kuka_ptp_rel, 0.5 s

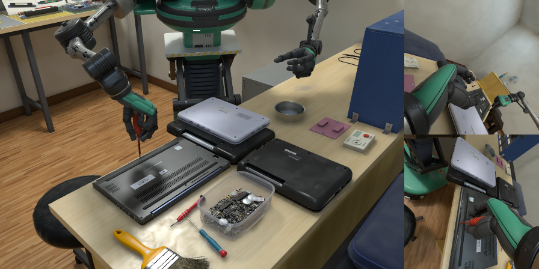R joints 63 44 -52 80 89 -89 -82, 529 -227 89, 11 -16 -98, -29 94 -18, 9, tips 15 33 124, 24 59 125, 6 56 125, -10 43 56, -22 42 51. L joints -66 59 31 137 41 22 95, 363 211 207, 37 -93 -2, -93 -36 -3, 42, tips 15 -18 124, 23 -75 126, 6 -75 125, -10 -40 66, -21 -39 60. Torso joints 229. Base. Camera 1373 -137 584, -85 8 -51, 11 99 -2

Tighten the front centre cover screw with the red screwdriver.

R: PTP_REL {A1 -1.44, A2 0.70, A3 0.67, A4 0.82, A5 -0.63, A6 2.76, A7 4.50}
R: GRIP(0.6)
L: PTP_REL {A1 0.28, A2 0.08, A3 -0.16, A4 -0.04, A5 0.13, A6 -0.18, A7 -0.07}
L: GRIP(42.0)
